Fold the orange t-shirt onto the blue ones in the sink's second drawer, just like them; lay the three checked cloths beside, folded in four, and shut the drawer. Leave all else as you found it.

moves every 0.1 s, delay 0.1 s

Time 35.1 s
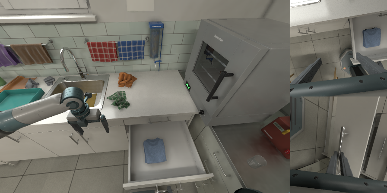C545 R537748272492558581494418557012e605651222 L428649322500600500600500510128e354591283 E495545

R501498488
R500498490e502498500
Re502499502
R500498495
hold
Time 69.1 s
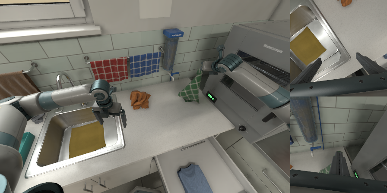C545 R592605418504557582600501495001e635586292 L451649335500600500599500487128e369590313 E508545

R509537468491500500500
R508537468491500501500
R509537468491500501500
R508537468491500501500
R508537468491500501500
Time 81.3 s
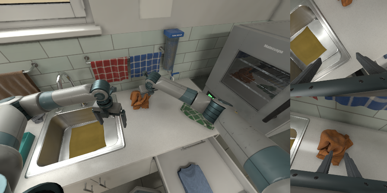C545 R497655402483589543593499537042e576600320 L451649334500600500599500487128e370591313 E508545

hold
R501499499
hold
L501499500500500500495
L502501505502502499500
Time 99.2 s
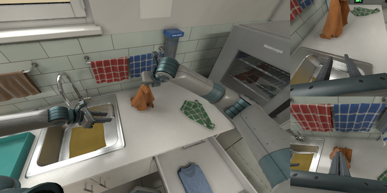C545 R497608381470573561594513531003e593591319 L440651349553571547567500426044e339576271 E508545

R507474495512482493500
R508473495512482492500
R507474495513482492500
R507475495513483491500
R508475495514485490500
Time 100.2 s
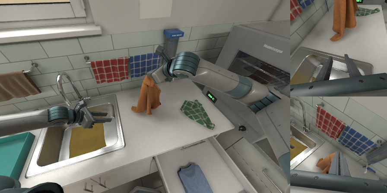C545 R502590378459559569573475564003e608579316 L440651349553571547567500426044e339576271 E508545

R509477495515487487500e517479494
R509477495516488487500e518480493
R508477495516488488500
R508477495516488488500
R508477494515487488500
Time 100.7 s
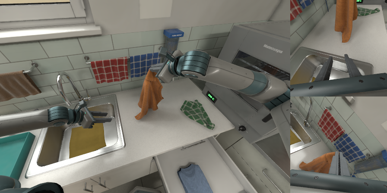C545 R505580377456550574553447567003e615571314 L440651349553571547567500426044e339576271 E508545

R509477494515487488500
R509476494516487488500
R508477494516487488500
R508477494516487488500
R508477494516487488500
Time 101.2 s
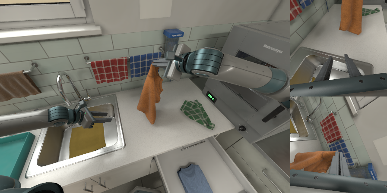C545 R508572375450542576531426561003e622565310 L440651349553571547567500425044e339576271 E508545

R508477494516488488500
R507480494514490489500
R505484495511492492500
R504490496507494495500
hold
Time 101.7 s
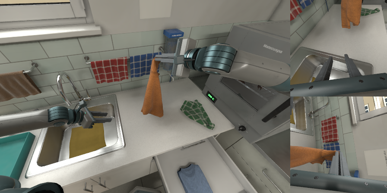C545 R510564374445535576511413548003e629559305 L440651349553571547567500426044e339576271 E508545

R502497498501499499500
hold
hold
hold
hold
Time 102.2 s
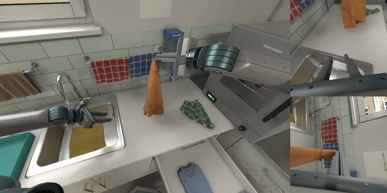C545 R511564374444535575509412547003e630558304 L440651349553571547567500426044e339576271 E508545

hold
hold
hold
hold
hold
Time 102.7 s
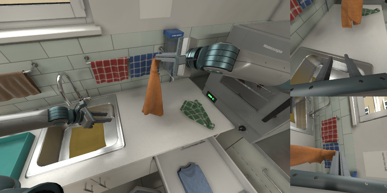C545 R511563374444535575509412547003e630558304 L440651349553571547567500426044e339576271 E508545

hold
hold
hold
hold
hold
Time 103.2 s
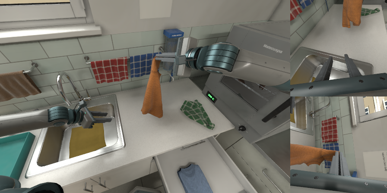C545 R511563374444535575509412547003e630558304 L440651349553571547567500426044e339576271 E508545

hold
hold
hold
hold
hold
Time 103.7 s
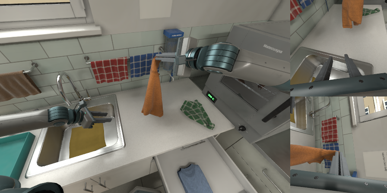C545 R511564374444535575509412547003e630558304 L440651349553571547567500426044e339576271 E508545

hold
hold
hold
hold
hold
hold
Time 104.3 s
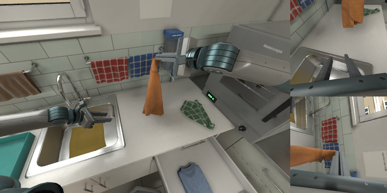C545 R511564374444535575509412547003e630558304 L440651349553571547567500426044e339576271 E508545

hold
hold
hold
hold
hold
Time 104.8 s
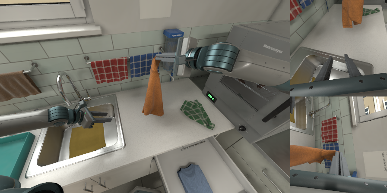C545 R511564374444535575509412547003e630558304 L440651349553571547567500426044e339576271 E508545

hold
hold
hold
hold
hold
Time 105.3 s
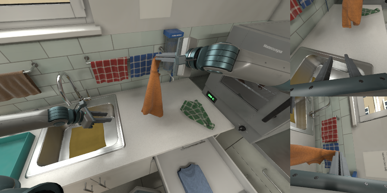C545 R511564374444535575509412547003e630558304 L440651349553571547567500426044e339576271 E508545

hold
R501499498502498497500 L502498499501500500500
R501499497505496494500 L504496498502501499503
R502498495508494490500 L507494498503502497500
R502498494511492488500 L509492497503502496503
R502498493513491486500 L510491497504502495500
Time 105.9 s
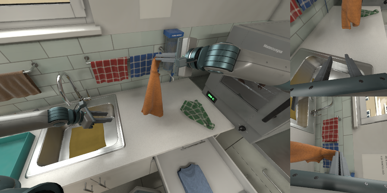C545 R511563373443534575501409542003e630557303 L441650349555569548566500425049e339576271 E508545

R501497492514490485500 L510490497504502495500
R501497492514490484500 L510490497504502495500
R501497492514490484500 L510490498504503495504
R502498492513490483500 L510490497504503495500
R502498492513490484500 L510490497504503495500
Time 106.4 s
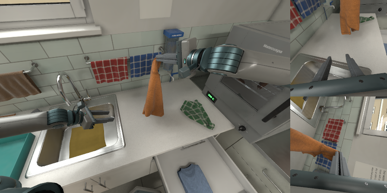C545 R511563371440533573477406523003e633552301 L445647349561562549563499423053e338576270 E508545

R502498492513489484500 L510490497504502495500
R502498492514489484500e504481492 L511490497504502495504
R502498492514489484500 L511490497504502495500
R502498492514490484500 L511490497505503495500
R502497493514490484500 L510490497505503495500
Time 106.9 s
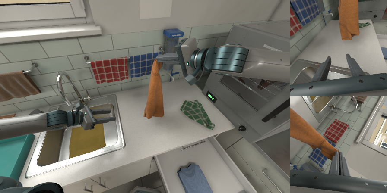C545 R511562368437533570454411501003e635545298 L448643348566556550561500421057e338576269 E508545

R501498493514490484500 L510490497504503495504
R502498493514490483500 L510490497504503495500
R502498492514490484500 L510490497504502495500
R502498492514490484500 L510490497504502495500
R502498492514490485500 L510491496504503495500
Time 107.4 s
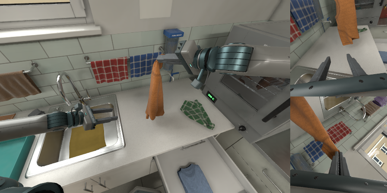C545 R512562366435534568438425477003e637538295 L452640348572548551558500418061e338577269 E508545

R502498492515490485500 L511491496504503495500
R502498492515489486500 L511492496504503494503
R501498492516489486500 L511492496503503494500
R501498493515489486500 L510492496503503494500
R501497493516490486500 L510492496504503494500
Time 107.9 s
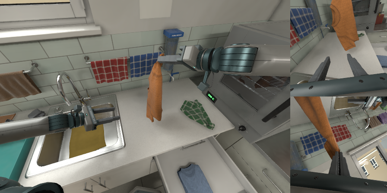C545 R512562364432533566430446454003e638533292 L456637347577540550554500416064e339580268 E508545

R502498493516490486500 L510492495504503494500
R502498492516490485500 L510492495504503494500
R502498492515489485500 L510491495503503494504
R502498492515489485500 L510491496503503494500
R502498492515490486500 L510491496504503494505
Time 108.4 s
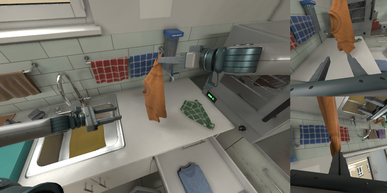C545 R512561361429533563429472435003e639527289 L460634346582531548551500414068e339583267 E508545

R502498492516490486500 L510492496504503495500
R502498492516490486500 L510492495504503494500
R502499492516489486500 L510492495504503494500
R502499492515490486500 L510492495503503494500
R502499494513491488500 L509492496503502495500
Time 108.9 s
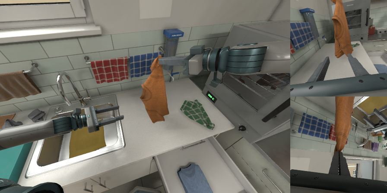C545 R513561359427533560436498423003e639521286 L463631345586523546548500412069e340587267 E508545

R501498495510493490500 L507494497502502496500
R501499496
R501499497
R501499498501499499500
R501499498
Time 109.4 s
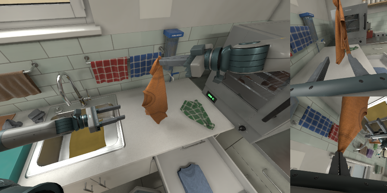C545 R513561358426534558444516419003e638516284 L465629344588517545545500411069e341590267 E508545

hold
hold
hold
R501499498501500500500
hold
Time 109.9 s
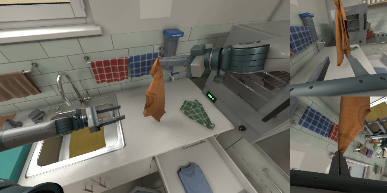C545 R513561358426535558444516419003e638515284 L465629344588517545545500411069e341590267 E508545

hold
hold
hold
hold
hold
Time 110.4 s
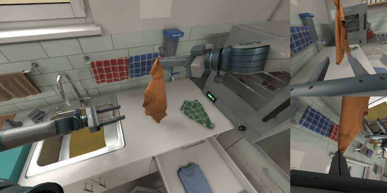C545 R513561358426534558444517419003e638516284 L465629344588517545545500411069e341590267 E508545

hold
hold
hold
hold
hold
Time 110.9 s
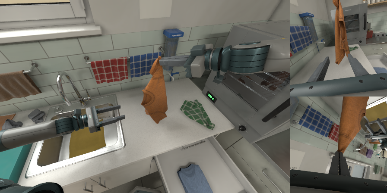C545 R513561358426534558444517419003e638516284 L465629344588517545545500411069e341590267 E508545

hold
hold
hold
hold
hold
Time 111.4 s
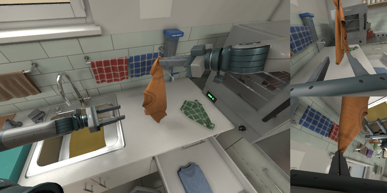C545 R513561358426534558444517419003e638516284 L465629344588517545545500411069e341590267 E508545

hold
hold
hold
hold
hold
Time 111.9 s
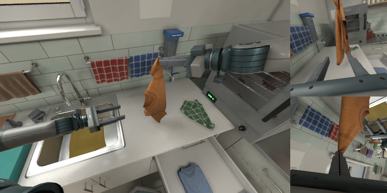C545 R513561358426534558444517419003e638516284 L465629344588517545545500411069e341590267 E508545

hold
hold
hold
hold
hold
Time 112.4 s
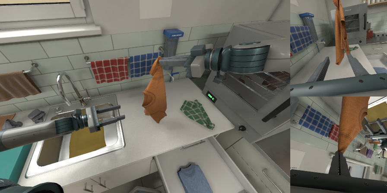C545 R513561358426534558444517419003e638516284 L465629344588517545545500411069e341590267 E508545

hold
hold
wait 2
L509500499500501501497
L518502499500502501500
L532505500500504501490
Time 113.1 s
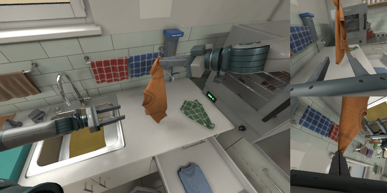C545 R513561358426534558444517419003e638516284 L466630344588517544545500411066e341590267 E508545

L543508501500505501481
L550509502500506502500
R501499499 L553509502499507502490
L553509501499507502500
L551509501499507502500
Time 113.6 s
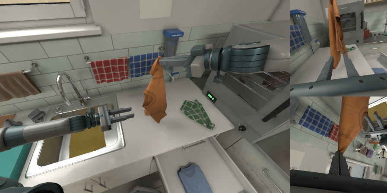C545 R513561358426534558444517419003e638516284 L479632345590519539540501408037e349598280 E508545

L545508502
L538507504500503501500
L532506505
L528505507
L527504507
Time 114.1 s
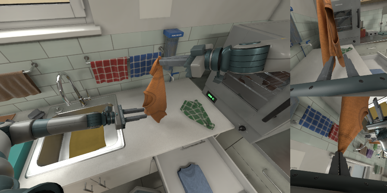C545 R513561358426534558444517419003e638516283 L497636347592520533533500406037e359604293 E508545

L525504507
L522504506
L517503504
L511502503
hold
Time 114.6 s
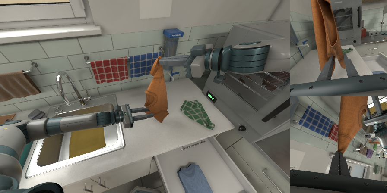C545 R513561358426534558444517419003e638516283 L508638350592520532533500406037e367610298 E508545

hold
hold
hold
hold
hold
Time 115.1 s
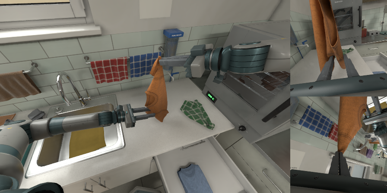C545 R513561357426534558444517419003e638516283 L509638351592521533533500406037e368610299 E508545

hold
L499499498
hold
hold
L500499499
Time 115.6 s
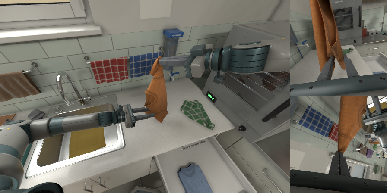C545 R513561358426534558444517419003e638516283 L509639351592521532533500406037e368610299 E508545

hold
hold
hold
hold
hold
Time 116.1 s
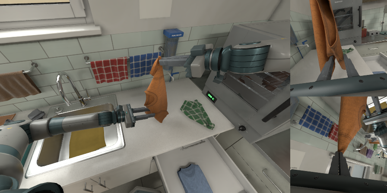C545 R513561358426534558444517419003e638516283 L509639351592521532533500406037e368610299 E508545

hold
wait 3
L503499500
L506500501500500500490
L506500501500500500490
L504500500500500500495
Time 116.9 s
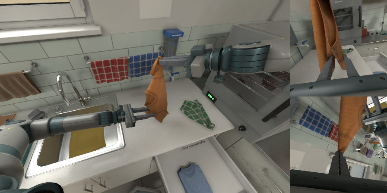C545 R513561358426534558444517419003e638516283 L509639351592521532533500406028e369611300 E508545

hold
hold
L500499498500500500490
hold
L500499499500500500497
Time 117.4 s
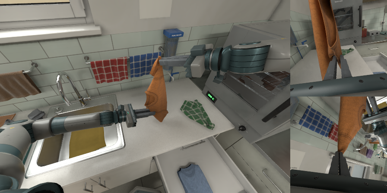C545 R513561357426534558444517419003e638516283 L510639352592521532533500406013e370611300 E508545

hold
hold
hold
L500499498500500500495
L500499498500500500495
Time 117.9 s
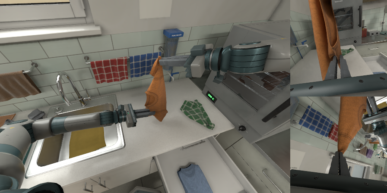C545 R513561358426534558444517419003e638516283 L510639352592521532533500406010e370611300 E508545

hold
hold
hold
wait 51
Re500504502
Re502512504
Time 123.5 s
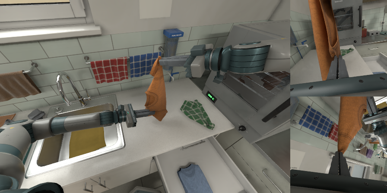C545 R513561358426534558444517419003e638516283 L510639351592521532533500406003e370611300 E508545

Re506520505
Re507527506
Re508530506
Re507533507 L500500499
Re506535508
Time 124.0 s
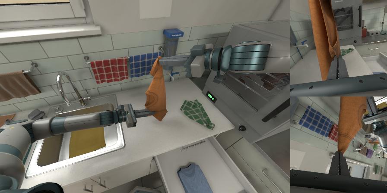C545 R513560358426534558444517419003e640523285 L510639351592521532533500406003e370611300 E508545

Re506538508
Re505539508
Re502541509
Re501541509
Re500543509
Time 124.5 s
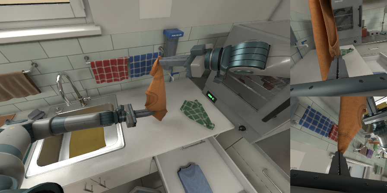C545 R513561358426534558444517419003e642537288 L510639351592521532533500406003e370611300 E508545

Re497545510
Re496546510
Re494548510
Re492548510
Re488549511
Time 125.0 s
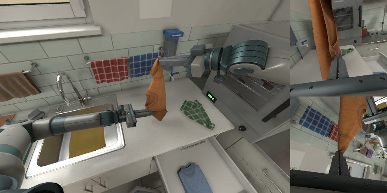C545 R513561357426534558444517419003e641554291 L510639351592521532533500406003e370611300 E508545

Re486549511
Re485546510
hold
hold
hold
